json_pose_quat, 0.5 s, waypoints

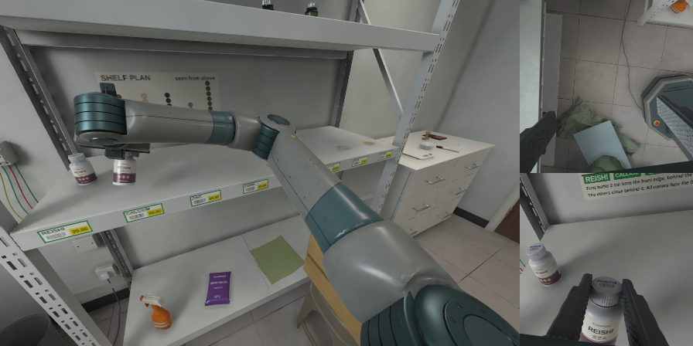R 765 -95 906, 86 -11 -50, -28 -92 -27, 37. L 504 552 1104, 0 0 -100, 0 -100 0, 128. Base. Head -40 28. Camera 125 -57 1107, 68 -57 -46, -64 -77 0
{"right": {"position": [0.765, -0.095, 0.906], "rotation": [0.046, -0.846, 0.192, -0.496], "gripper": 0.037}, "left": {"position": [0.504, 0.552, 1.104], "rotation": [0.000, 1.000, 0.000, -0.001], "gripper": 0.128}, "base": [0.000, 0.000, 0.000], "head": [-0.700, 0.480]}

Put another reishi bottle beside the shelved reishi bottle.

{"right": {"position": [0.847, 0.022, 0.908], "rotation": [-0.055, -0.791, 0.119, -0.597], "gripper": 0.000}, "left": {"position": [0.503, 0.552, 1.104]}}
